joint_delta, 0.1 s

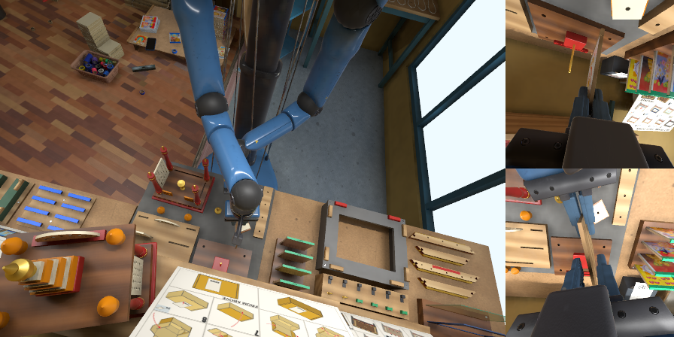R joints -32 33 73 0 -105 -163, 540 72 1032, 0 0 -100, -26 97 0, 23. L joints -41 -6 93 -57 -59 -105, 500 61 957, 84 23 -50, -26 96 0, 9. Torso joints 828. Base. Camera 764 65 1822, -47 1 -89, -22 97 13

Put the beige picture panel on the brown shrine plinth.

R500496486500519496500 L500500500499500501491 B500500500
